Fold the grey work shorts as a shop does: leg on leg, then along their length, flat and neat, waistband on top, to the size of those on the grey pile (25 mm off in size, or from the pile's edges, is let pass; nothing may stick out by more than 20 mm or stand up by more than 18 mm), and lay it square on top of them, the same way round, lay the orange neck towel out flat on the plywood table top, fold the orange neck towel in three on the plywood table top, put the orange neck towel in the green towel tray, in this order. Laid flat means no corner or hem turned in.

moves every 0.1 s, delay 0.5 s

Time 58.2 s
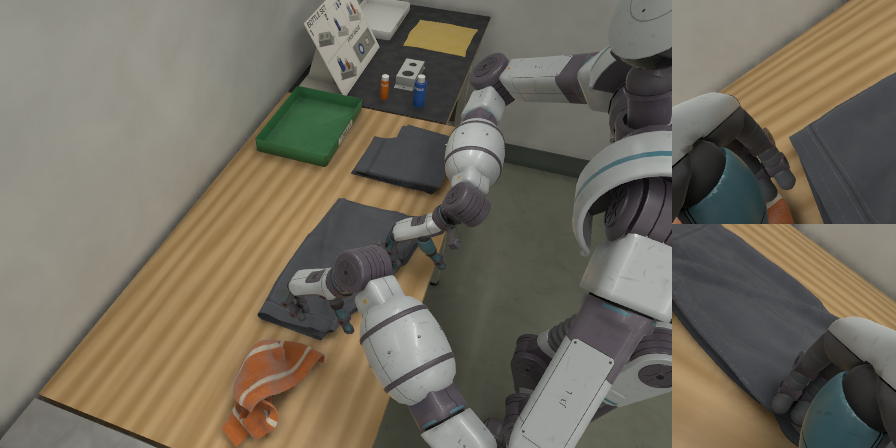C544 R548781498500600500407500536090t507471643i530581654m506581654e610706596 L488761441500600500593500464090t507530643i529419654m506419655e569737336

R499484500e496492503
R497481500e494490503
R495479500e493490503
R494479500e494491502
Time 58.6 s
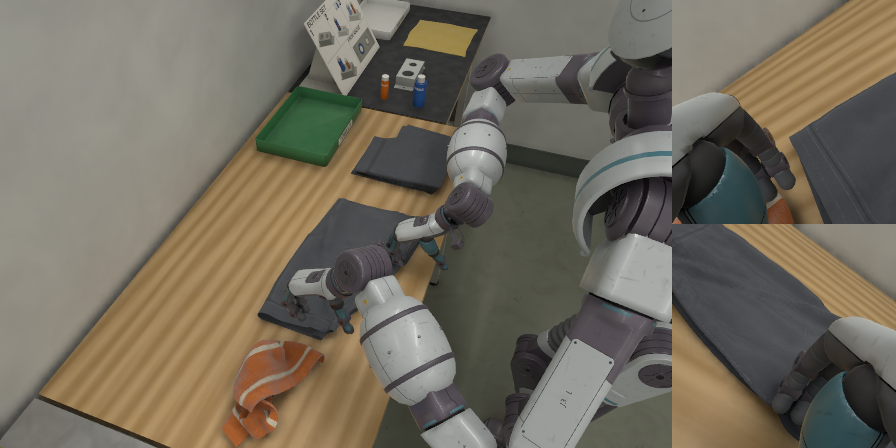C544 R549780498500600500407500536090t507471643i530581654m506581654e610706596 L488761441500600500593500464090t507530643i529419654m506419655e569737336

R493480500e494491502
R493482500e494491501
R496490500e496495501
R498497500e498499501
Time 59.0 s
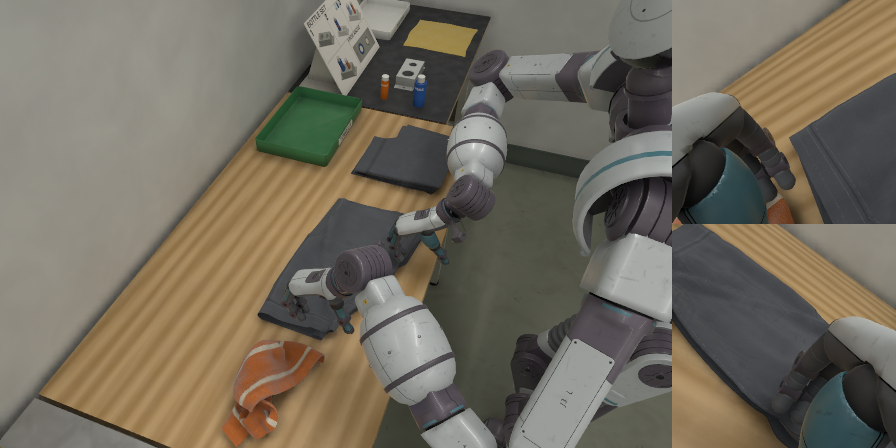C544 R548774498500600500407500536090t507471643i530581654m506581654e609704597 L488761441500600500593500464090t507530643i529419654m506419655e569737336

hold
hold
R496498498500497500500t513519509i500505500m500505500 L496499501500503500500t515483509i500494500m500494500
R493497495500494500500t514526510 L493500501500507500500t515479510
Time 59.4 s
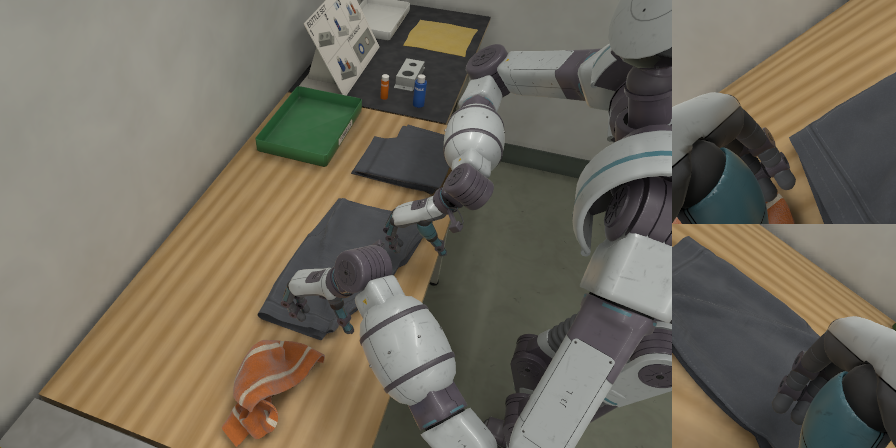C544 R546766498500600500407500536090t507471643i530581654m506581654e606699598 L488761441500600500593500464090t507530643i529419654m506419655e569737336

R490496492500491500500t511525507 L490500501501509500500t511479508
R489497491500490500500t504517502 L489501501501510500500t503486503
R488497491500489500500t502512500 L488500501501510501500t501488501
R487497490499489500500t501511500e492489501 L488499502501511501500t500489500
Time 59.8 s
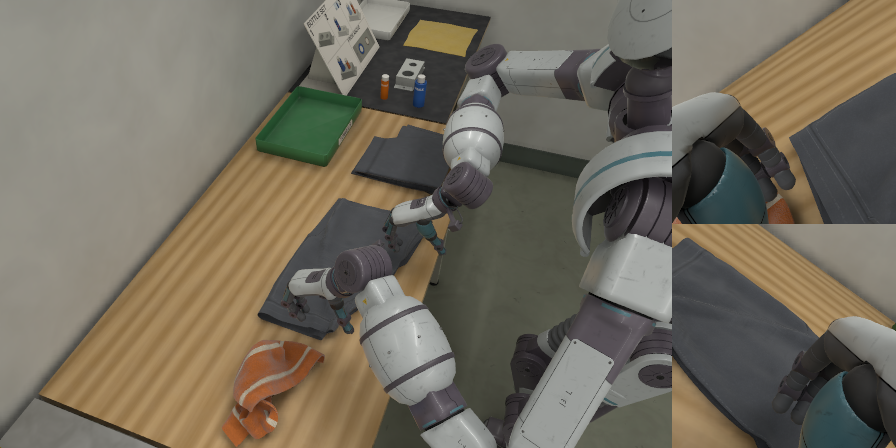C544 R545766498500600500407500536089t507472643i530581654m506581654e606700598 L488761441500600500593500464090t507529643i529419654m506419655e569737336

R485496489499488500500t500511500 L488500503501512501500t500490500
R484496488500487500500t500511500 L487500503501514500500t500490500
R483497487500485500500t500511500 L486500502501514500500t500490500
R482498486500485500500t500511500 L486500503502515501500t500489500
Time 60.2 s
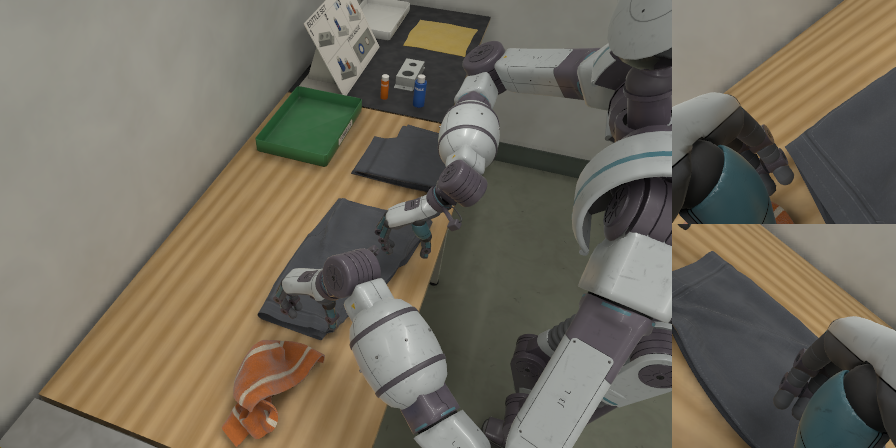C544 R541765494500600501403500523064t521502653i530586654m506586654e604697598 L484761442500600500588500452070t521504654i529413655m506414655e567734335

R482498485499484499500t500511500 L487500504502515501500t500489500
R481498483499484499500t500505500e485486496 L487500503501516501500t500489500
R480498483499484500500t500504500e483485494 L486499503501516501500
R479498482500483500500t500501500i500499500 L487500503501517501500t500494500
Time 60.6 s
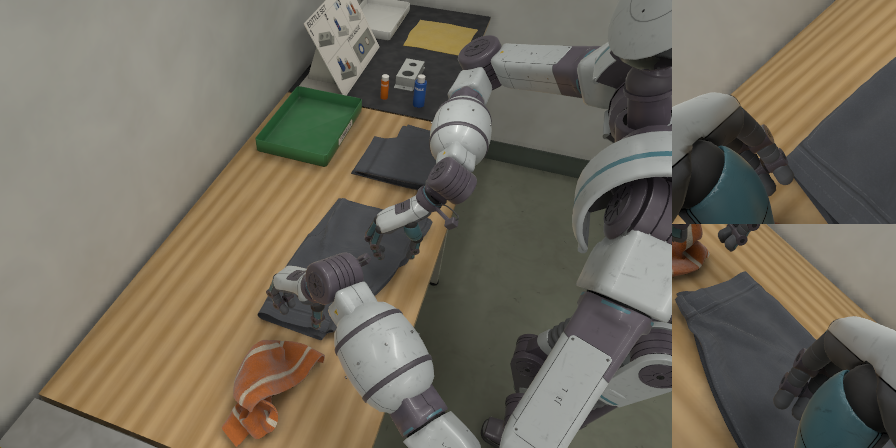C544 R534763489500600501400500503048t522517653i530586654m506586654e599692597 L478761443499600501576502435055t521489654i529413655m506413655e561729333

R479499482500483500500t500506499i500496499m500498499 L487501504502517500500t500498500i500501500
R479499481499482500500t500502500i500501500m499500500 L487499504501517500500t500495499i500504499m500502499
R479500481499482500500t500502500i500499500m500499500 L489500504501518501500t500497500i501500500m500500499
R479501481499483500500t500506500i500497500m500498500e477484487 L489500504501518501500i500499500
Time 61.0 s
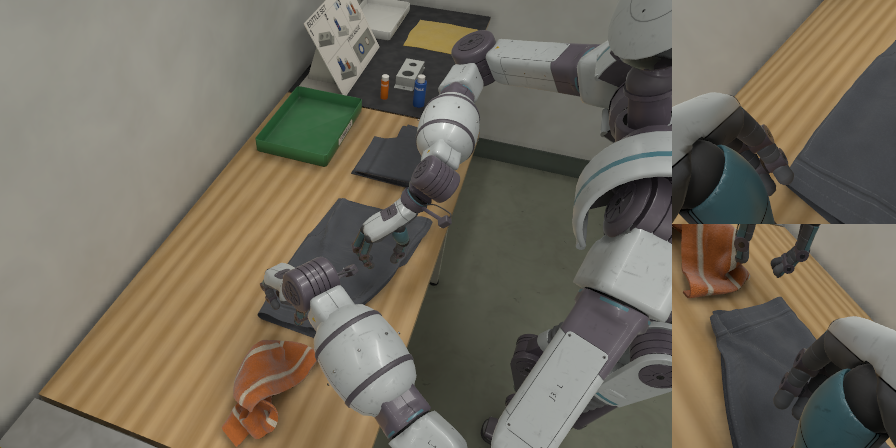C544 R528762483501600501401501483040t522526653i530586654m506586654e594689596 L473761444498600503562503422043t521477654i529413655m506413655e558726333

R478501480500483500500t500500501i500501500m500501500e475483484 L490501503501517501500t500499500
R478503479500483499500e475484482 L490501503501517500500m500500501
R478504479500483499500e476485480 L490501503501516500500
R480507480500484500500e476486479 L492503505501516500500
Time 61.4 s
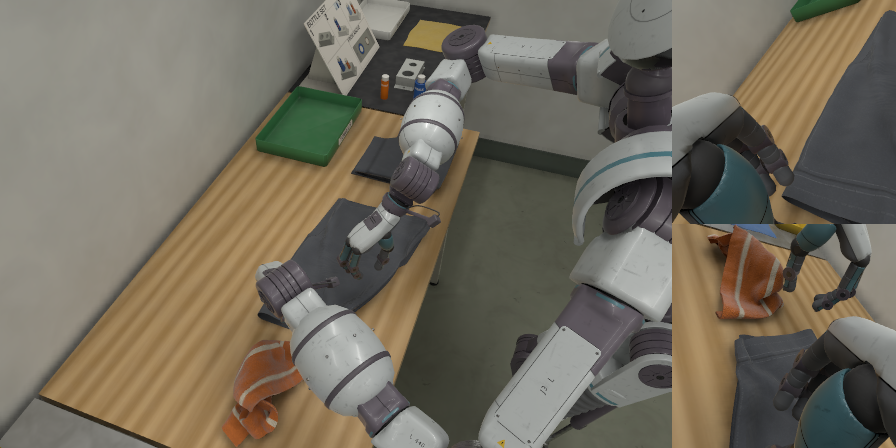C544 R518762475501600501410502456035t522529653i530585654m506585654e584682591 L467761446498600505538505408036t522471653i530416654m506415654e550722336

R480508480500484500500 L494507507501516500500
R481508480500485500500 L495509508501515500500
R481508480500486500500 L496511509501514500500
R482510481500486500500 L496512509500514500500
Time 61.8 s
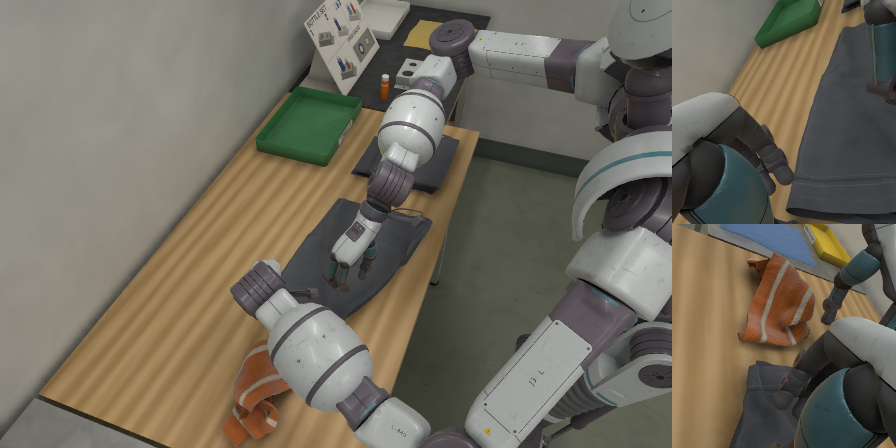C544 R509763466502600502423503436035t522530654i530586654m506586654e574675583 L463761448499600507514507401036t522470653i529414654m506414655e544721342

R483510482500487500500 L498513510500513500500
R483509483500488500500 L498513510500512500500
R485508484500489500500 L499512509501511500500
R487508485500490500500 L499511509501510500500
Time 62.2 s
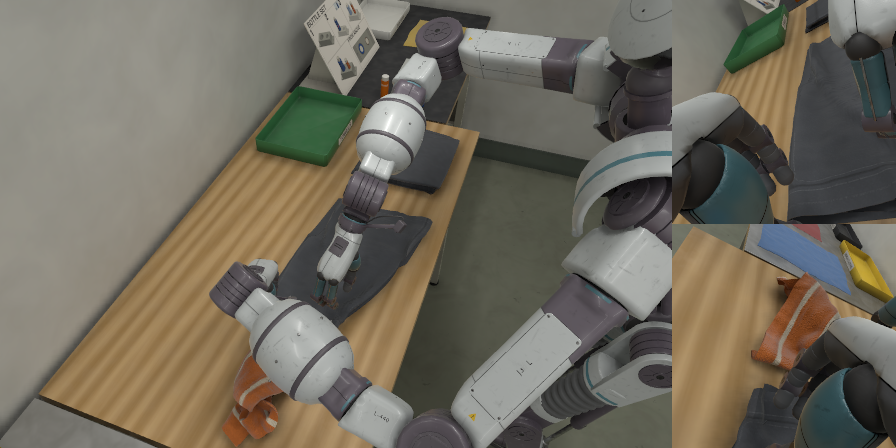C544 R502766459502600503437503422036t522530654i530586654m506586654e566671576 L461764451501600509495509401036t522470653i529414654m506414655e541722347

R488508487500491500500e491508483 L500511508500509500500
R490507489500492500500e493509485 L500508507500508500500
R493504494e497506491 L500505504
Re500503497
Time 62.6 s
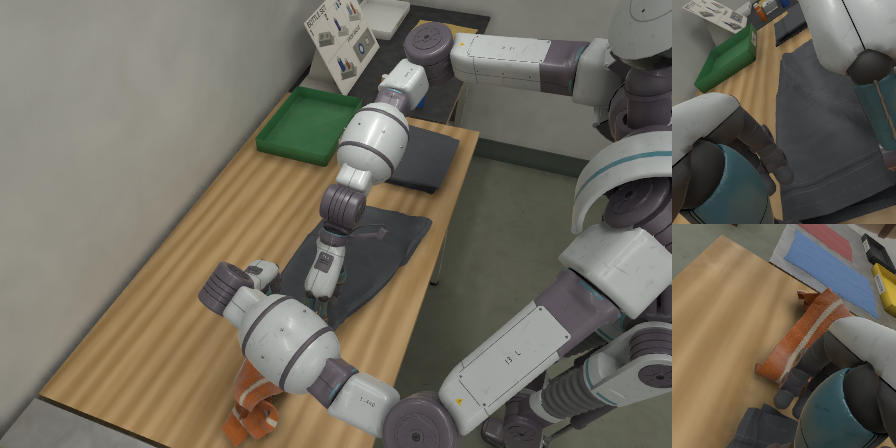C544 R495770452502600503453504412036t522530654i530586654m506586654e558669565 L460769455502600509476510403036t522470653i529414654m506414655e536723356

hold
hold
hold
hold
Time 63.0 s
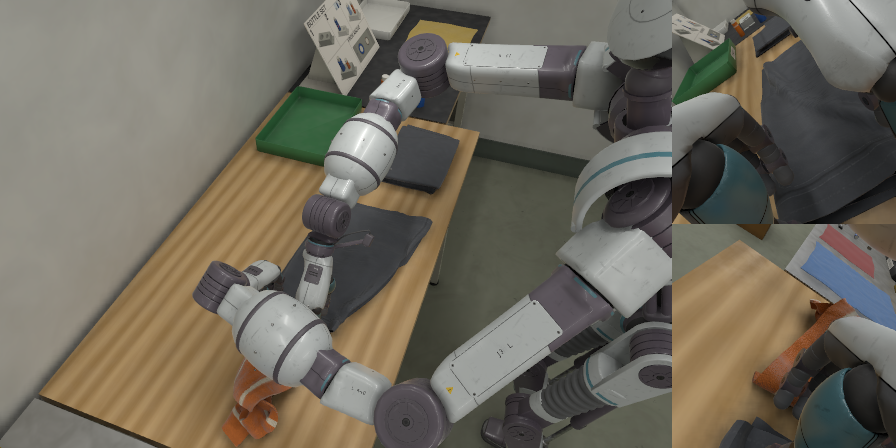C544 R490773446502600503464504407036t522530654i530586654m506586654e554673557 L461773458504599510464511407036t522470653i529414654m506414655e533724363

hold
hold
hold
R500503501 L500503500
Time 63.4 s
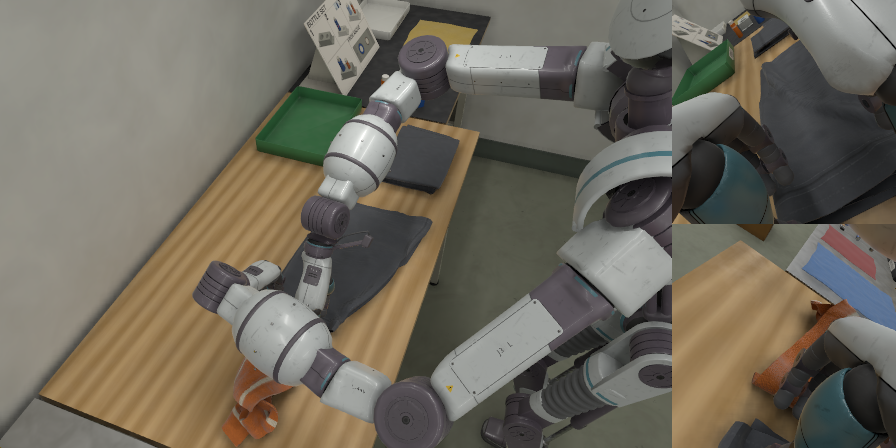C544 R490773446501600503464504407036t522530654i530586654m506586654e554673557 L461773458504599510465511407036t522470653i529414654m506414655e533723363

R500507501 L500507500
R500510501 L500510501
R500511501 L500511501
R500512501 L500512501
R501513501 L501513500
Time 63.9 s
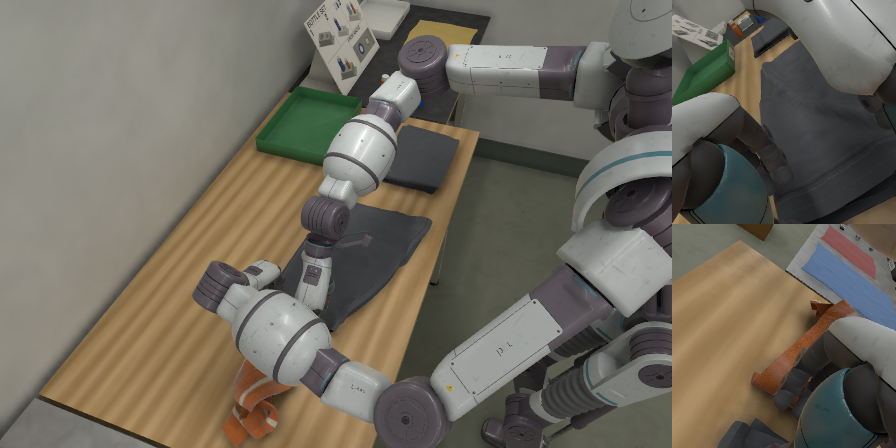C544 R490774447501600503464504407036t522530654i530586654m506586654e554674557 L461774458504599510465511407036t522470653i529414654m506414655e533723363

R501510501e500504498 L500511501
R501508501e500502499 L500508500
R500504500e500501499 L500504500
Re500502500
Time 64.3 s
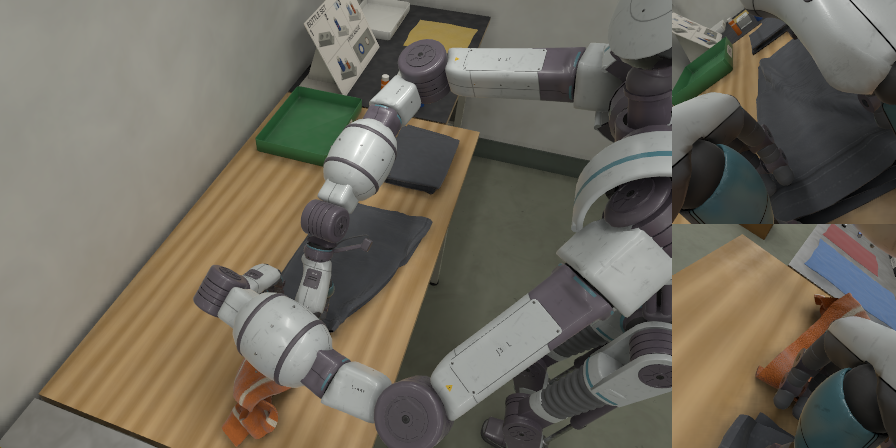C544 R490777447501600504464504407036t522530654i530586654m506586654e554676556 L461777458504599510465511407036t522470653i529414654m506414655e534724364

hold
Rt500499499
Lm500499499
R500501500
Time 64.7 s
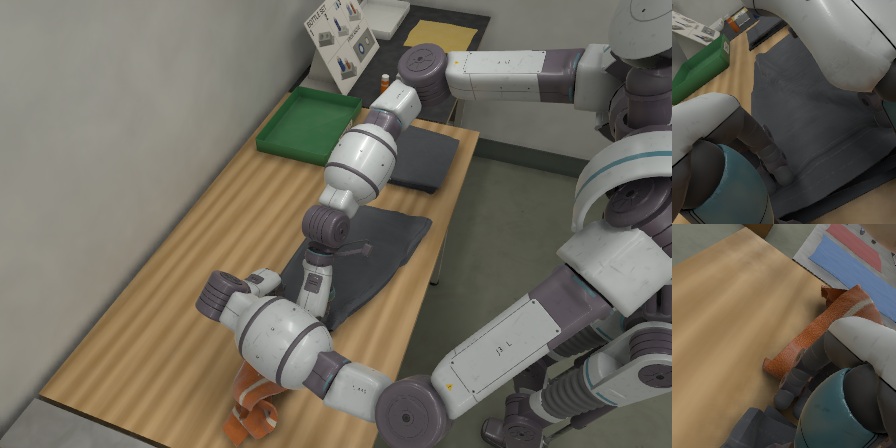C544 R491782447501600503464504407036t521530654i530586654m506586654e554678556 L461782458504599510465511407036t522470653i529414654m506414655e535726365

hold
R500501499
Lm500500501
Rt500500501
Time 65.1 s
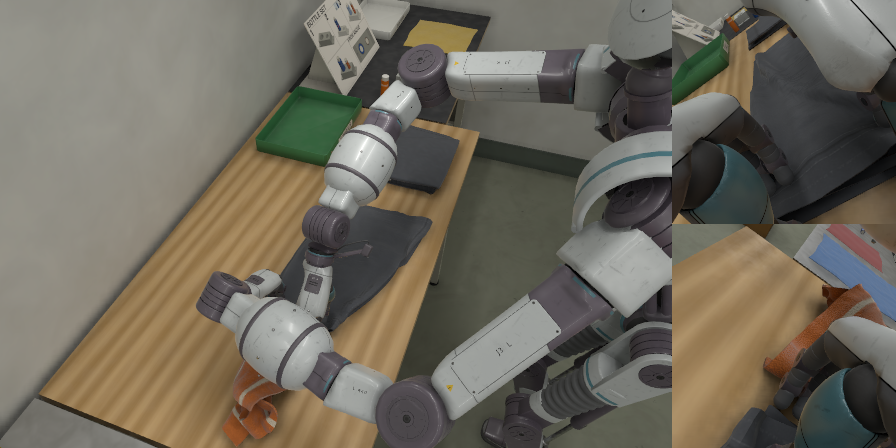C544 R491781447501600504464504407036t521529653i530586654m506586654e554678556 L461781458504599510465511407036t522470653i529414654m506414655e535726365

hold
hold
R501502500 L500502500
R500503500 L500503500
R500503500
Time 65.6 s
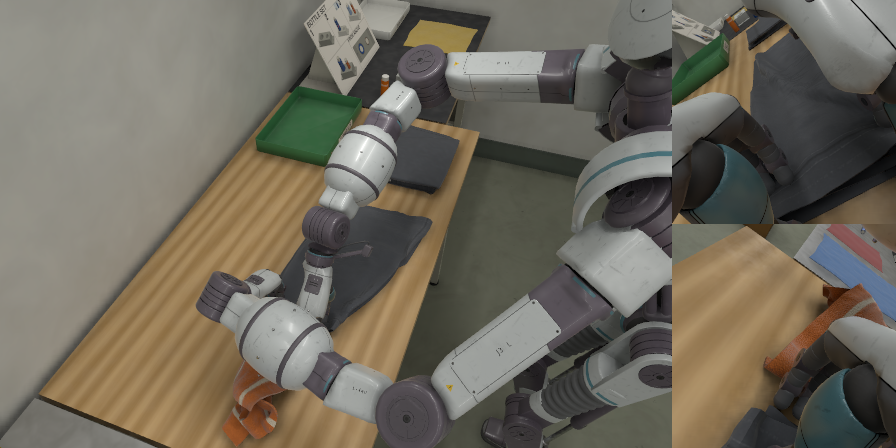C544 R491782447501600504464504407037t521529653i530586654m506586654e554679555 L461782458504599510465511407036t522470653i529414654m506413655e535726365

R500503500
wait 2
R500503502t501504500i500498500m500497500 L500502501t500497500i500502500m500504500
R501503502t501506500i500496500m500496500 L500502502t500495500i500504500m500505500
R501503503m500496500 L501502503m500505500
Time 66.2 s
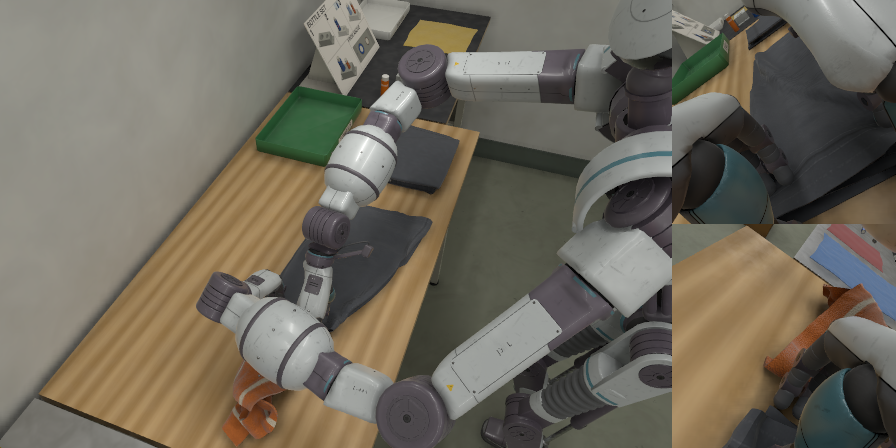C544 R491782447501600504464504407036t521529653i530586654m506586654e554679555 L461782458504599510465510407036t522470653i529414654m506413655e535726365

R501503503t500505500i500496501m500496501 L501502503t500495500i500504500m500506500
R501504503t501505499i500496500m500496500 L500503503t500496500i500504500m500506500
R501504502t501505500i500495500m500495500 L500503503t500496500i500504500m500506500
R501504502t501505500i500494500m500495500 L500503502t500496500i500504500m500506499
R500504503i500495500m500495500 L501503502t500495500i500504501m500506500
R500504503t501506500i500494500m500495500 L501503502t500495500i500504500m500506500
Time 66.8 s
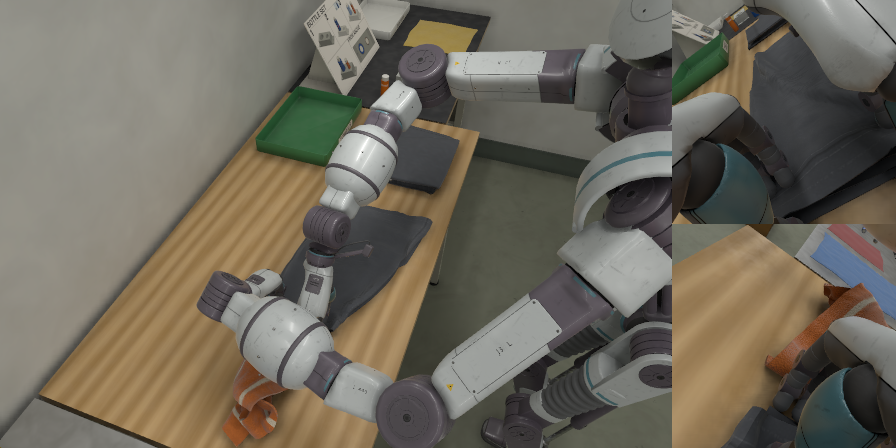C544 R491782448501600504464504407029t521533653i530582654m506582654e555679556 L461782459504599510465510407028t522466653i529417654m506418655e535726365

R501504503t501506500i500493500m500494500 L500504503t499495500i501505500m500506500
R501505503t500501500i500493500m500494500 L500504502t499494500i501506500m500501500
R501505503i500492499m500494499 L500504502t499493500
Ri500491499m500494500 Lt500493499i500506499
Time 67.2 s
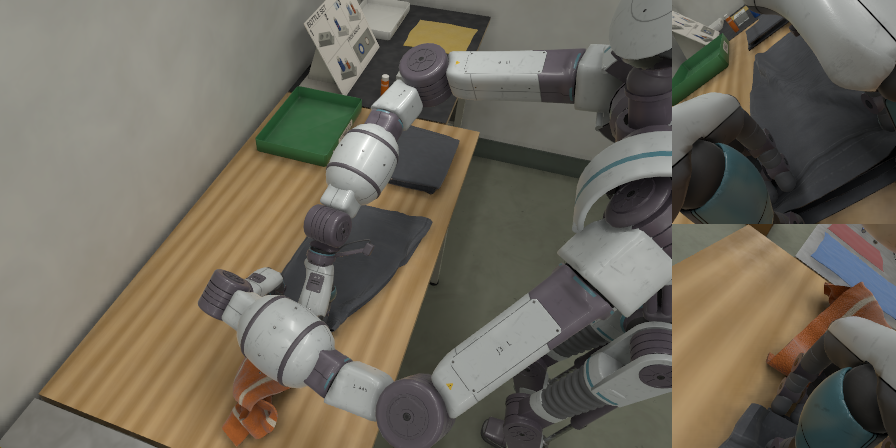C544 R491782449501600504464504407020t521537654i530577655m506577655e555679557 L461782460504599510465511407018t522462653i529422654m506424655e535727366

Ri500492499m500494500 Lt500491499i500507499
Ri500492499m500494500 Lt500491499
Rm500494499 Lt499496499i500502500m500501500
Rt502515496i499489496m500495497 Lt501482494i499511496m500507498
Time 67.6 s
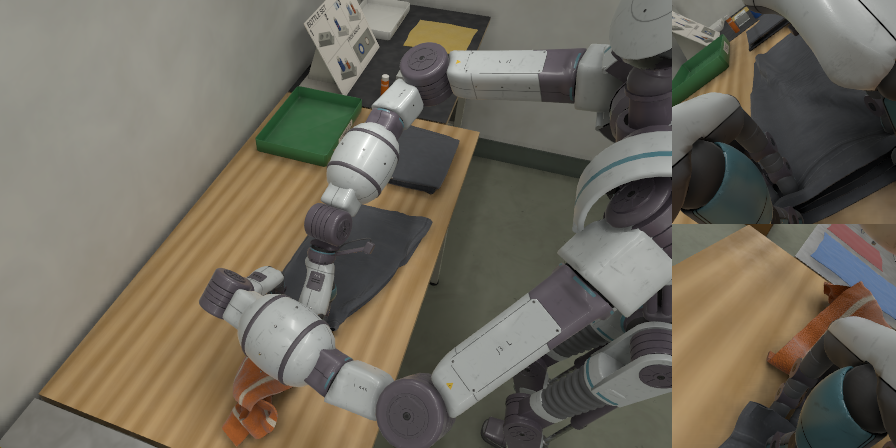C544 R492782450501600504464504407012t521540654i530572656m506572655e555679557 L462782461503599510465511407010t522459654i530427655m506429655e535727366

Rt503528491i498482492m501492495 Lt502469488i499519492m500511496
Rt505538485i498478489m501489494 Lt504461482i499525488m501513494
Li498523489
Rt505537485i498478489 Lm501508496
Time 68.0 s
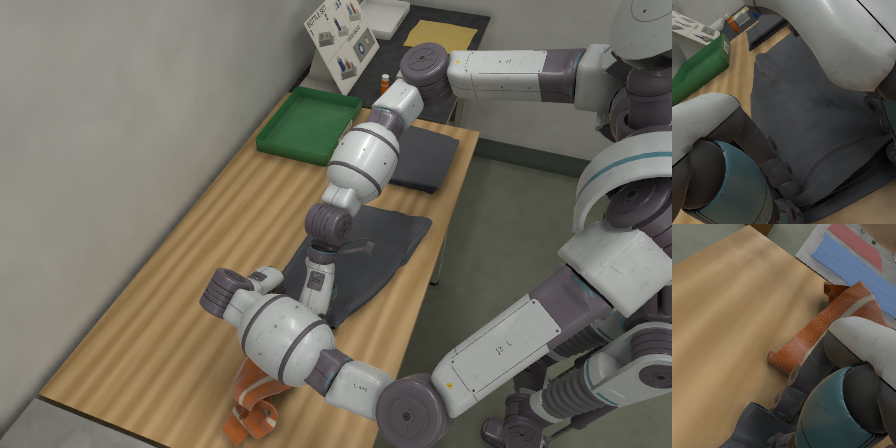C544 R492782450501600504464504407005t521539654i531564655m506565655e556679558 L462782461504599510465511407005t522455655i530432655m506428655e535727366

Rm502490495 Lt504464483
Rt505536485
L500504500
hold
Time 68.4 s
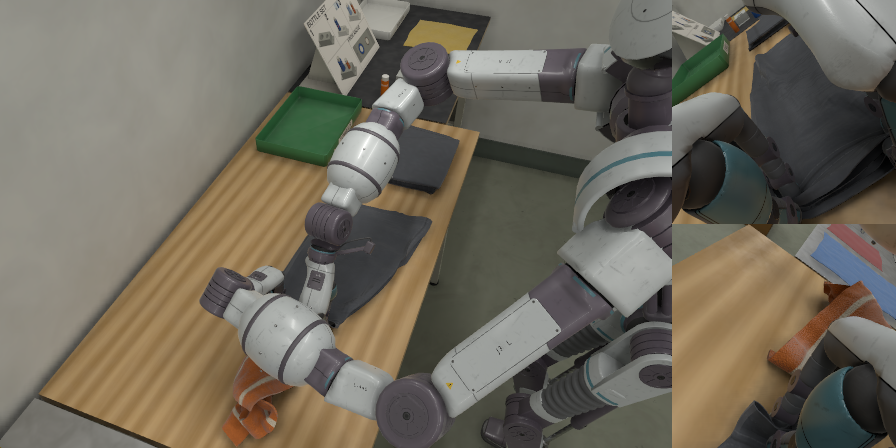C544 R492782450501600504464504407000t521541653i530559654m506561653e556679558 L462782461504599510465511407000t522452654i530433655m506434653e535727366

R501504500
R501501501 L500501501
R502498503 L501497503499500500500
R502494504499500500500e502494507 L502493505498500501500
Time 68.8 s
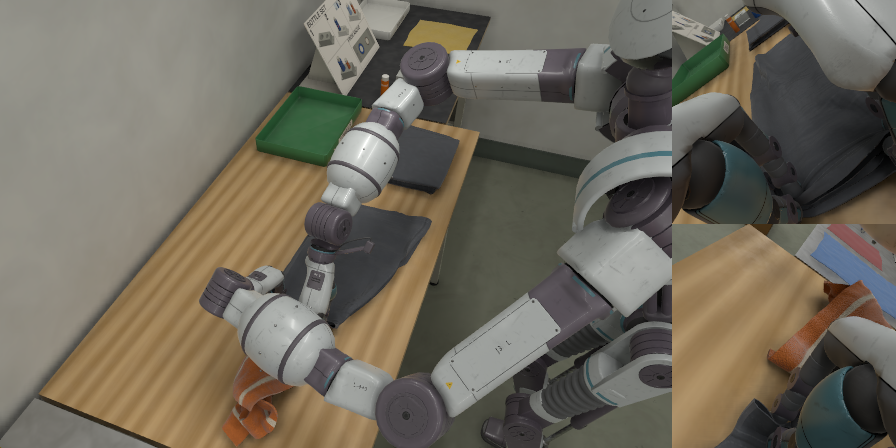C544 R492782450501600504464504407000t521543653i530561654m507561654e556679558 L462782461504599510465511407000t524451654i533434655m507436652e534727367

R503490506e503491508 L502489506
R503487506e504491509 L502487506
R503486507499500500500e504492509 L503485507499501500500
R503487506 L504487507498501500500
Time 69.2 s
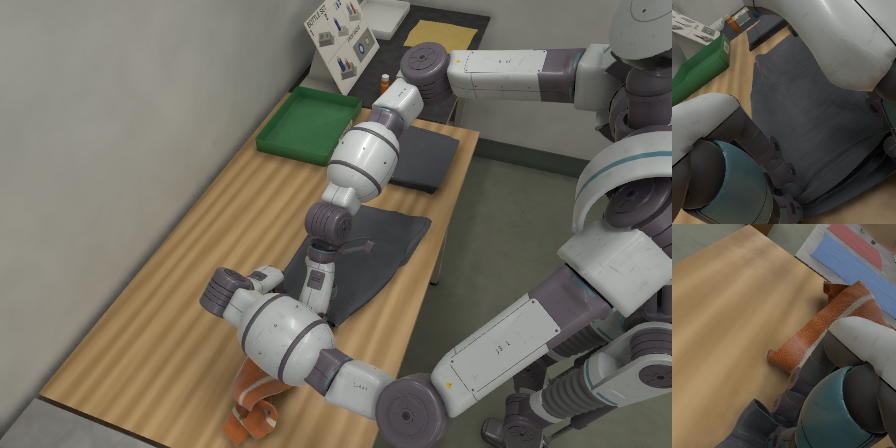C544 R492781450501600504464504407000t521543653i531561655m508561654e556679558 L462782461504599510465511407000t524451654i533434655m507436652e535727366

R503486506 L502486507
R502487506 L502486506499500501500
R503489506 L503488505
R503490504499500500500 L502490504499500500500
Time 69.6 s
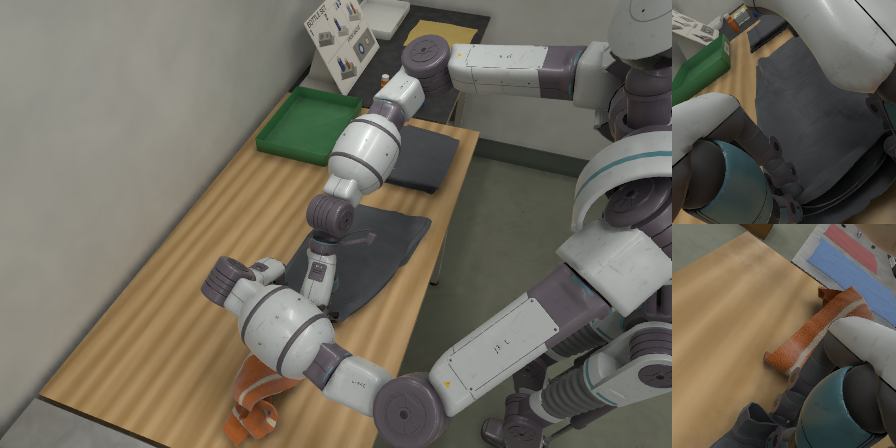C544 R493777453501600503464503407000t521543653i531561655m508562654e557675561 L463777464503600508465509407000t524451653i533434655m507437652e534726366

R502492503 L501492504499500500500e496495500
R501496502
L500499501
hold
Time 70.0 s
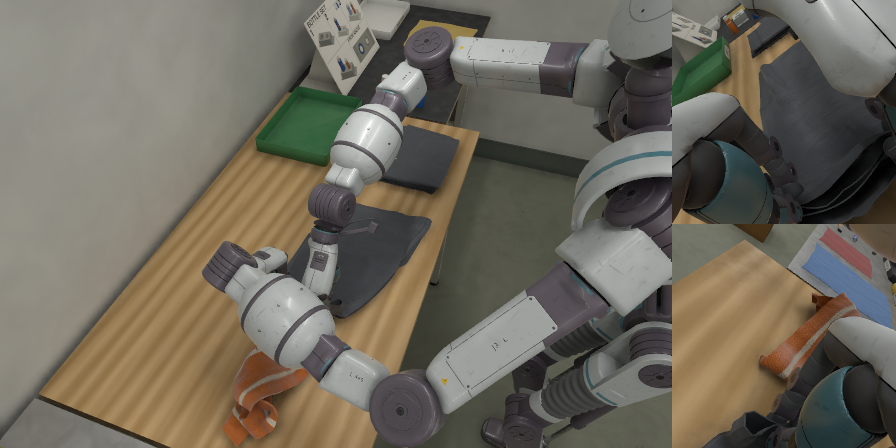C544 R494771456501600502464502407000t521543653i531561655m508562654e559672566 L464770467502600506464506407000t524451653i533434655m507437652e532724367

R500500500
R500499501 L500500500
R502495504 L502495504
R504490508 L503490508499500500500
